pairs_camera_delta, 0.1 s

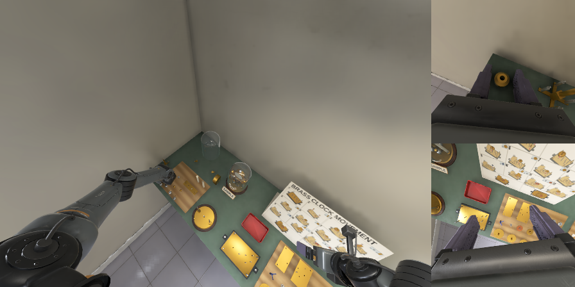R 341 367 499, 6 36 93, 97 18 -13, 94. L -430 210 1018, -72 2 69, 47 -72 52, 42. Base. Camera 966, 0 -59 -81

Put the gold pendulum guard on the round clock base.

R: position x=+0 y=+0 z=+0 | L: position x=+0 y=+0 z=+0 grip=-38
